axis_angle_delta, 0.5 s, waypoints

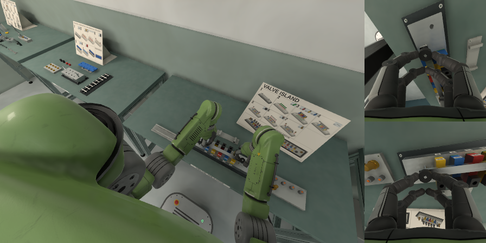R 472 -113 99, 10 -1 -99, 10 99 0, 22, tips 18 -18 147, 18 20 147, -18 8 143, -18 -8 143. L 448 96 98, -4 -10 -99, 94 -33 0, 22, tips 18 19 146, 18 -19 146, -18 -6 142, -18 6 142. Base. Camera 95 37 780, 49 30 -82, 52 -86 0

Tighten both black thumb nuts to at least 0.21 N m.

right position: -1.1 -1.4 0.0; rotation: 0.00 0.00 -1.00 63.8; gripper: 0.7; thumb: 0.0 1.1 -0.3; index: -0.1 -1.6 -0.5; middle: 0.0 -0.3 -0.1; ring: 0.0 0.3 -0.1
left position: -1.1 1.5 0.0; rotation: -0.01 0.00 -1.00 63.1; gripper: 0.7; thumb: 0.0 -1.4 -0.4; index: 0.0 2.0 -0.7; middle: 0.0 0.6 -0.3; ring: 0.0 -0.6 -0.2
base: 0.0 0.0 0.0
